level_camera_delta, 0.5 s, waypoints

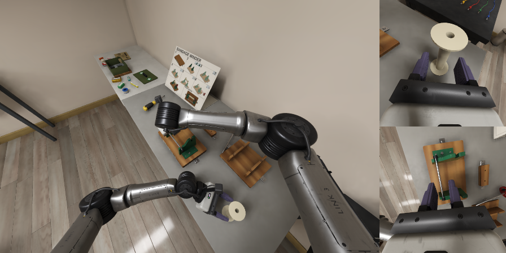R -83 444 342, -9 89 45, 79 -21 58, 27. L 135 564 49, 85 33 -41, -43 -1 -90, 56. Base. Head -1 52. Camera 633, 0 79 61, 100 0 0

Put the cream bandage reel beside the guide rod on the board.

R500500500 L528511487500500500494 E501500
